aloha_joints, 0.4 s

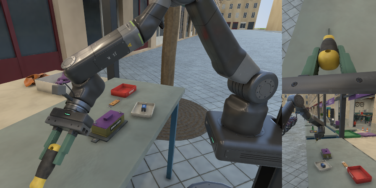R joints -22 53 66 66 49 79, 633 371 106, 13 80 -59, 99 -14 2, 31. Torso joints 478. Base. Camera 364 643 404, 16 -91 -38, -99 -17 0
[-0.386, 0.920, 1.153, 1.147, 0.862, 1.376, 0.28, 0.478, 0.000, 0.000, 0.000]

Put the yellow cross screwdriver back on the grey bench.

[-0.352, 0.994, 1.177, 1.232, 0.853, 1.262, 0.00, 0.478, 0.000, 0.000, 0.000]
